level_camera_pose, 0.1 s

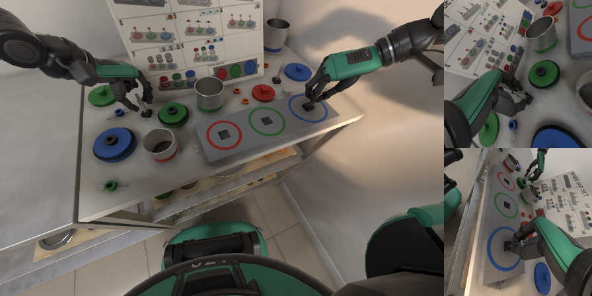R 277 286 332, -4 99 15, -100 -5 7, 3, tips 16 36 125, 24 54 126, 7 56 126, -10 42 58, -21 41 53. L -217 306 314, 1 100 1, -52 1 -85, 24, tips 15 -28 124, 24 -67 126, 6 -66 125, -10 -40 66, -22 -39 60. Base. Camera 350, 3 87 49, 100 -4 0
R569571333496599515400495507003t500500500i500500500m500500500r500500500l500500500 L446576328501600501448501415024t500500500i500500500m500500500r500500500l500500500 B500500500

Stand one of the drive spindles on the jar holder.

R569573333496599515400495507000t500505499i499498499m500498499r500500502l500499501 L446576328501600501448501415023t500500501i500500499
